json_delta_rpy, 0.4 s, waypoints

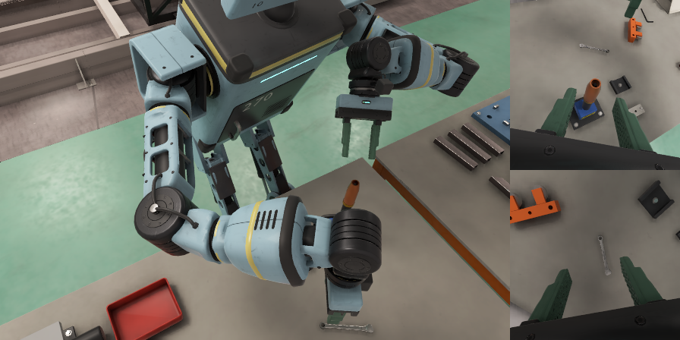R 589 -247 1007, 1 1 -100, -76 65 0, 61. L 402 1 1068, 54 -49 -68, -68 -74 0, 46. Base. Camera 708 -525 1691, -50 39 -77, 60 80 2

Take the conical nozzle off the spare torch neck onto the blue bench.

{"right": {"position": {"x": 2.7, "y": 26.0, "z": -109.5}, "rotation": {"roll": -1.4, "pitch": 1.2, "yaw": -3.7}, "grip": 0.51}, "left": {"position": {"x": 0.3, "y": 0.2, "z": -0.1}}}
